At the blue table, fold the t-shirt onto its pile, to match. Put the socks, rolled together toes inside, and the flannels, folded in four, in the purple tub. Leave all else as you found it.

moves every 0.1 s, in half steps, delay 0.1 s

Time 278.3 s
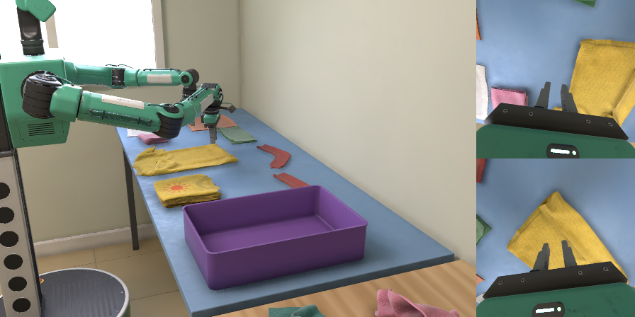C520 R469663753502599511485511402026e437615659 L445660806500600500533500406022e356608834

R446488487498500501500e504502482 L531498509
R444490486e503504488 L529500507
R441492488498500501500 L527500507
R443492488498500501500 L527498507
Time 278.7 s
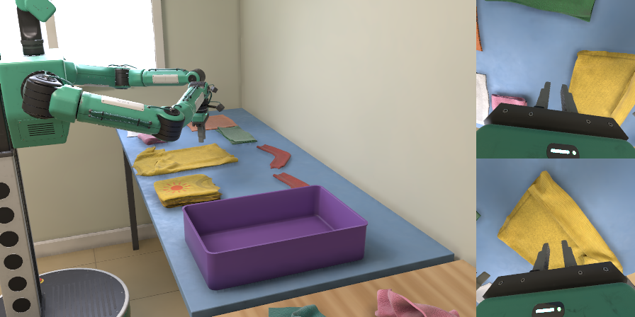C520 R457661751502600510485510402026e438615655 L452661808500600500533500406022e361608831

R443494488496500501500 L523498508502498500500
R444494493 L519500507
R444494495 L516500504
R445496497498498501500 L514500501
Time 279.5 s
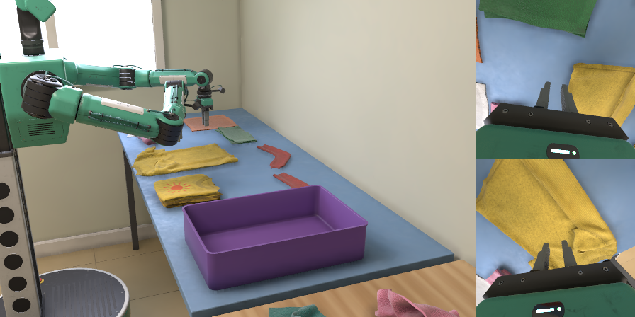C520 R432661752501600505485505401026e436619658 L460662809500600501535501406022e368608825

R436506536498500501500 L513506480
R436506542498500501500 L513508480
R438506545498500500500 L513508479
R440508545498500500500 L511510478
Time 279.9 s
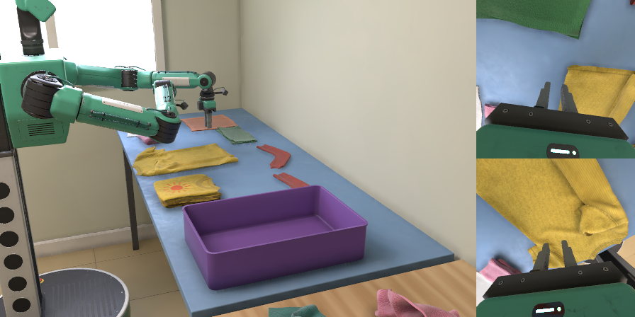C520 R418662761501600503485503401026e431621669 L463664805500600500535501406022e371609822

R444510544498500500500 L509510478500498498500e518500484
R450510544498500501500 L509510478
R455510541498500501500 L509510481
R461510536 L508512483
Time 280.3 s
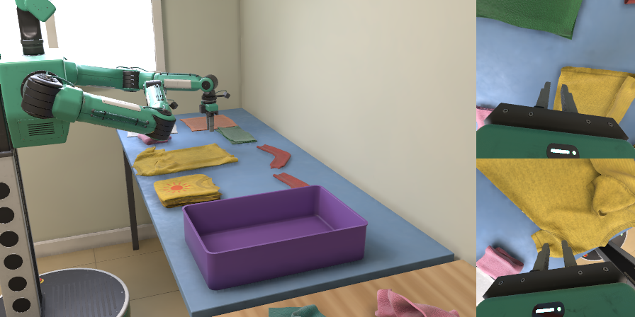C520 R407665771500600501485501401026e425622681 L466667801500600501536500407022e374609820

R466510531498500500500 L506512485
R471512526 L505510487498500500503
R476514523498500500500e480498530 L504510491
R478516522498500500503e481498526 L504512491498500500504
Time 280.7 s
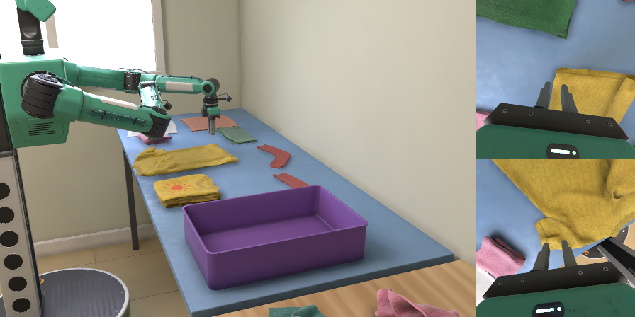C520 R401668778500600499485499401026e420622689 L467670799500600499536499407025e375611817

R481518520e480502524 L502514490
R484520517500500502500 L502512492499500498500
R484520515 L502512492
R487520513498500500500 L500512492498500500503
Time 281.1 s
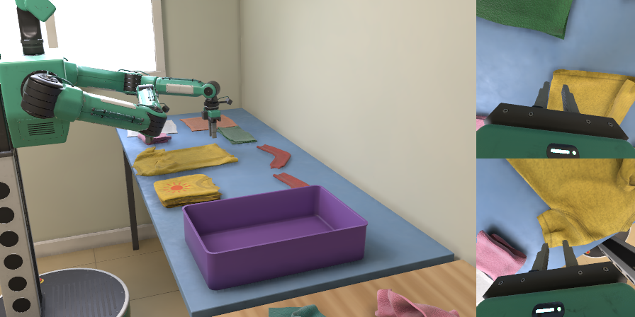C520 R398673782499600498485498401029e416623693 L468674798501600498536498407026e375613816

R489516512 L500512492
R491514510 L501510494
hold
R498500500
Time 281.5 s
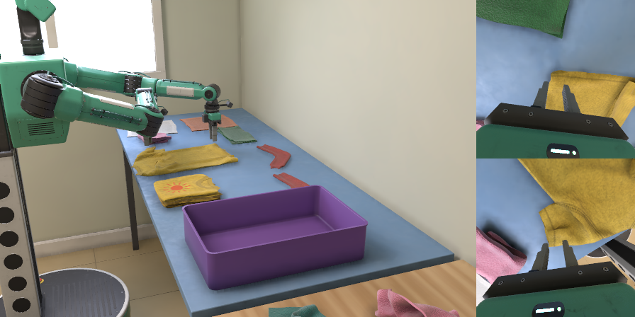C520 R396676785500600497485497401029e413624696 L469676797501600497536497407029e376614815

R499498498500500500500
hold
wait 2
R502506500 L498506500
R504516501 L498516501
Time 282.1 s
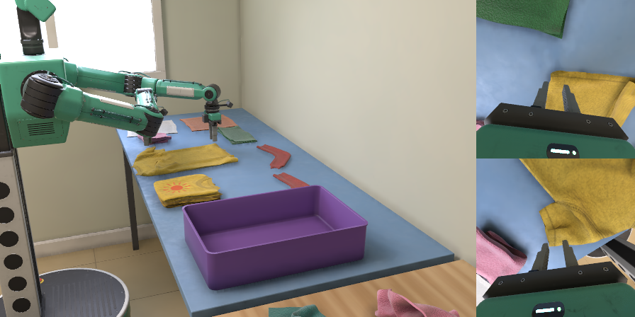C520 R396677785500600497485497401029e412624696 L469676797501600497536497407029e376614815

R503522503 L498524501
R503524505 L498526501
R503522505 L496524501
R503516503 L498518501
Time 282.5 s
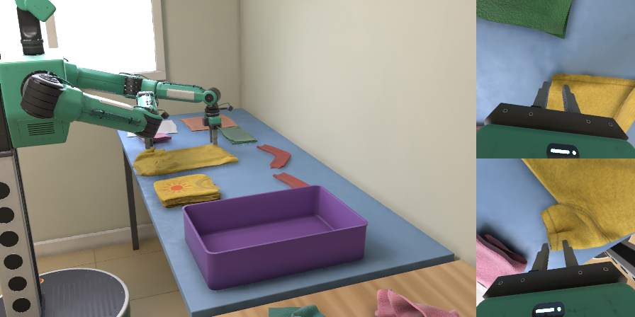C520 R397682786499600496485496401029e410626697 L468682798501600498536497407029e376617814

R502508500 L498508500
hold
hold
L499498498
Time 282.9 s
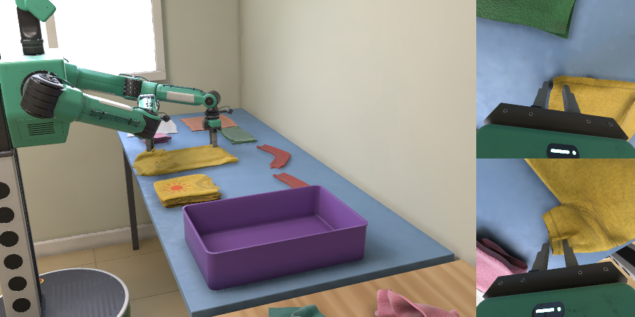C520 R398684787500600497485497401029e410626697 L468684798501600498536497407029e376617814

hold
R499500498 L499500496
R499502498 L499502498
R499504496 L499504498
L499504498
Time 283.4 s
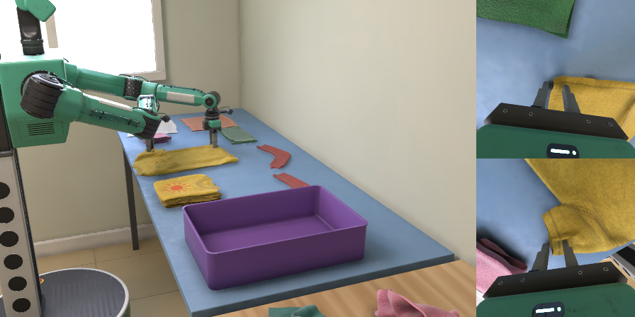C520 R398685787500600497485497401029e410627697 L468685798501600497536497407029e376618814

R499502498 L497504497
R499504498500500500496 L499504498500500500495
R499504496 L499504496
R499504494500500500492 L499504494500500500495
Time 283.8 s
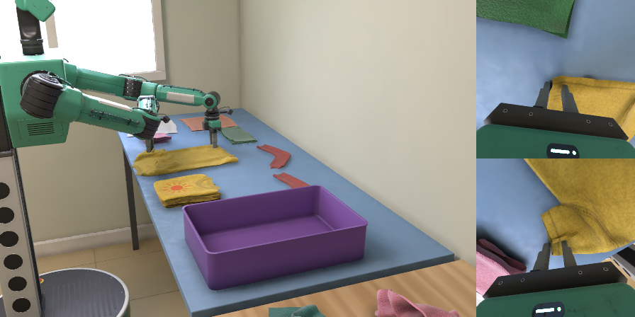C520 R397685786500600496485496401025e410627697 L469685798502600497536497407024e376618813

R499504494 L499504494
R500504492500500500497 L499504494500500500493
R498504491 L500504492
R498504491500500500496 L500504492502500500497
